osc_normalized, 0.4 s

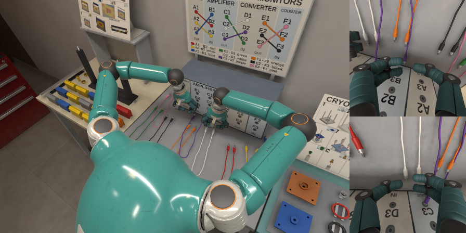R 491 -1 55, 7 15 -99, -22 97 13, 18, tips 0 -18 129, 12 17 131, -12 17 131. L 491 150 88, 14 -9 -99, -21 97 -12, 18, tips 0 18 130, 12 -17 131, -12 -17 131. Base. Camera -114 -277 868, 51 44 -74, 56 -82 -10

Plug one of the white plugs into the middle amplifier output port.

[0.007, 0.005, -0.020, 0.000, 0.000, 0.000, 0.71, 0.000, 0.000, 0.000, 0.000, 0.000, 0.000, 0.000, 0.000, 0.000, 0.001, 0.007, 0.002, 0.000, 0.000, 0.000, 0.70, 0.000, 0.000, 0.000, 0.000, 0.000, 0.000, 0.000, 0.000, 0.000, 0.000, 0.000, 0.000]
